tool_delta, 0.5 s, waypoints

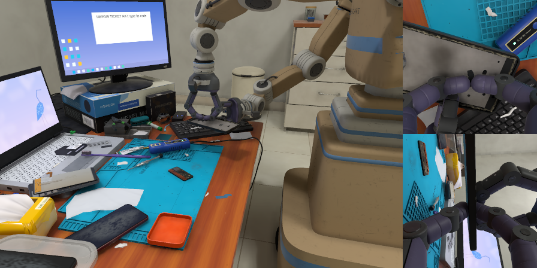R 37 322 884, -64 -3 -77, -5 -100 9, 0, tips 0 -7 145, 0 7 146. L 7 321 868, 0 100 0, -93 0 36, 0, tips 0 10 131, 0 -7 131. Camera 421, 0 39 92, 100 0 0

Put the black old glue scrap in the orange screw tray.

R500500500500500500501t500526484i500464474 L500500468500500500499t500496498i500506497
